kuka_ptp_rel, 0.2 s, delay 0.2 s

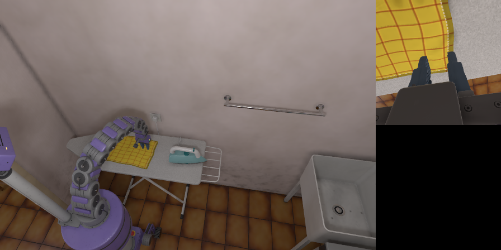R joints 2 15 13 21 -23 16 -2, 558 -131 1005, -1 0 -100, -5 -100 0, 28. Torso joints 183. Base. Camera -303 -653 2419, 61 14 -78, 18 -98 -3

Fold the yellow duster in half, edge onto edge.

PTP_REL {A1 -0.48, A2 1.26, A3 0.45, A4 -0.44, A5 0.52, A6 -0.73, A7 -1.08}
